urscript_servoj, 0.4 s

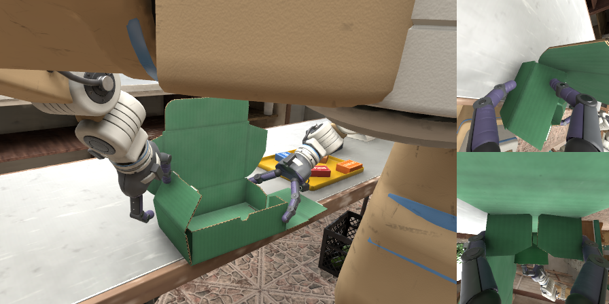R joints 72 36 -106 80 -16 26 -35, 443 -82 838, 8 83 -55, -100 9 0, 126, tips 0 -80 142, 0 84 139. L joints 93 44 -112 109 -29 -15 -93, 484 154 905, 46 -48 -75, 35 -68 65, 57, tips 0 37 146, 0 -37 147. Torso joints 495. Base. Camera -18 401 1183, 73 -60 -32, -63 -78 4
servoj([1.2556, 0.6343, -1.8469, 1.4033, -0.2741, 0.4510, -0.6093]) # right
rq_move(0) # right
set_thumb([0.000, -0.080, 0.142]) # right
set_index([0.000, 0.084, 0.139]) # right
servoj([1.6306, 0.7737, -1.9551, 1.8951, -0.5070, -0.2627, -1.6225]) # left
rq_move(139) # left
set_thumb([0.000, 0.037, 0.146]) # left
set_index([0.000, -0.037, 0.147]) # left
set_torso([0.495])
set_base([0.000, 0.000, 0.0000])

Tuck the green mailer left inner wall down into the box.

servoj([1.2506, 0.6311, -1.8489, 1.3967, -0.2728, 0.4523, -0.6120]) # right
set_thumb([0.000, -0.071, 0.145]) # right
set_index([0.000, 0.070, 0.145]) # right
servoj([1.6418, 0.6740, -2.0181, 1.9123, -0.4587, -0.4420, -1.7912]) # left
rq_move(135) # left
set_thumb([0.000, 0.038, 0.146]) # left
set_base([0.000, 0.000, -0.0003])
